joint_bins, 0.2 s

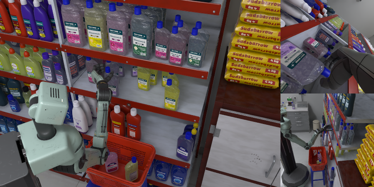R joints -48 35 118 26 -67 -100, 505 564 1269, 83 56 -4, -56 83 0, 48, tips 20 22 149, 27 89 150, 5 89 150, -16 90 145. Torso joints 609. Base. Camera -6 -753 2247, 38 67 -64, 87 -50 0

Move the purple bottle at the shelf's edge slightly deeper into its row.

131 130 122 134 130 123 91 128 128 128 128 128 128 128 127 128 128 128 128 128 128 128 128
